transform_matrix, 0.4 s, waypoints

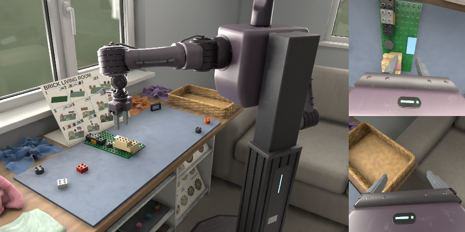R 450 -314 157, 65 -18 -74, -26 -96 1, 110. L 377 436 106, 1 0 -100, 58 -82 0, 48. Base. Camera -782 768 683, 81 -42 -41, -45 -89 3
right matrix: 0.716 -0.264 0.646 0.450 -0.191 -0.965 -0.183 -0.314 0.672 0.008 -0.741 0.157; gripper: 0.110
left matrix: 0.816 0.577 0.005 0.377 0.577 -0.817 0.001 0.436 0.005 0.002 -1.000 0.106; gripper: 0.048
base: 0.000 0.000 0.000

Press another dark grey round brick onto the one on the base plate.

right matrix: 0.716 -0.264 0.646 0.450 -0.190 -0.965 -0.183 -0.314 0.671 0.008 -0.741 0.157
left matrix: 0.810 0.587 0.001 0.391 0.587 -0.810 0.001 0.277 0.002 0.000 -1.000 0.108
